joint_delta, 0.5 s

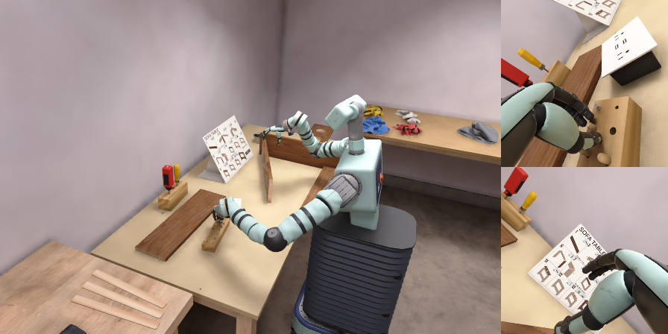R joints 56 42 -6 127 85 -140 93, 541 -218 1015, 26 0 -97, 97 0 26, 72, tips 12 -3 104, 18 82 105, 3 82 105. L joints 47 55 -35 88 83 -52 5, 616 241 771, 13 -9 -99, -79 59 -16, 18, tips 12 -24 105, 18 -54 105, 4 -55 105. Torso joints 168. Base. Camera -24 1430 1787, 33 -81 -47, -92 -40 4

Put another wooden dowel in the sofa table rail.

R501499500498499501498500t500500500i500500500m500500500 L500498499497500502497489t500494500i500505500m500504500
